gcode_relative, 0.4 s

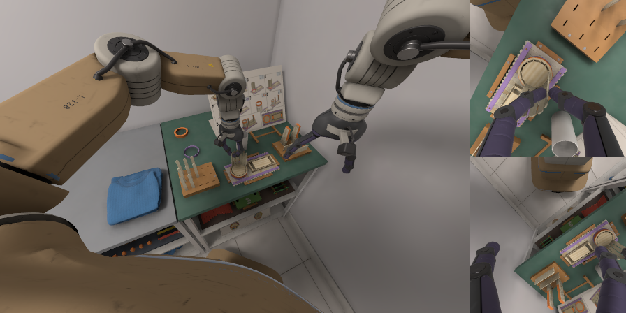R 399 -94 267, 0 0 -100, 0 100 0, 126, tips 0 -74 146, 0 74 147. L 478 166 115, 0 -3 -100, 18 98 -3, 1, tips 0 9 146, 0 -9 147. Base. Head 19 50. Camera 94 25 587, 61 21 -77, 32 -95 0

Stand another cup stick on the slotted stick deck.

T1 G91 G1 X0.3 Y-0.6 Z-0.2
T2 G91 G1 X-15.2 Y18.9 Z28.9 A0.7 B0.3 C-10.6 S14.1
T2 M100 (thumb) 0.0 3.2 0.2
T2 M100 (index) 0.0 -3.6 0.0
